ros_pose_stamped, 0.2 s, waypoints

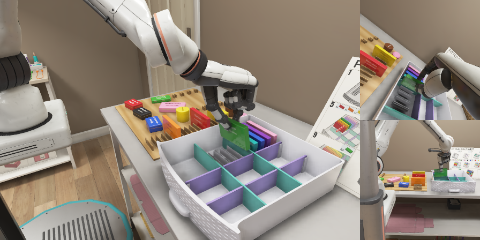R 571 -418 127, 21 -4 -98, 98 0 21, 0, tips 19 52 176, 23 83 177, 9 64 89, -14 61 79, -31 59 73. Base. Camera 214 -832 406, 40 80 -45, 88 -47 -5
pose: {position: {x: 0.5709, y: -0.4177, z: 0.1271}, orientation: {x: 0.705, y: 0.701, z: 0.060, w: 0.089}}
gripper: {position: 0.0000}
thumb: {thumb_x: 0.0188, thumb_y: 0.0525, thumb_z: 0.1759}
index: {index_x: 0.0231, index_y: 0.0827, index_z: 0.1772}
middle: {middle_x: 0.0094, middle_y: 0.0640, middle_z: 0.0887}
ring: {ring_x: -0.0144, ring_y: 0.0611, ring_z: 0.0795}
little: {little_x: -0.0312, little_y: 0.0594, little_z: 0.0725}
base: {forward: 0.0000, left: 0.0000, turn_left: 0.000}

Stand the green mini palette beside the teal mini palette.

pose: {position: {x: 0.5700, y: -0.4171, z: 0.1280}, orientation: {x: 0.705, y: 0.701, z: 0.060, w: 0.089}}
thumb: {thumb_x: 0.0210, thumb_y: 0.0631, thumb_z: 0.1729}
index: {index_x: 0.0243, index_y: 0.0728, index_z: 0.1741}
middle: {middle_x: 0.0088, middle_y: 0.0641, middle_z: 0.0892}
ring: {ring_x: -0.0147, ring_y: 0.0615, ring_z: 0.0790}
little: {little_x: -0.0304, little_y: 0.0587, little_z: 0.0725}
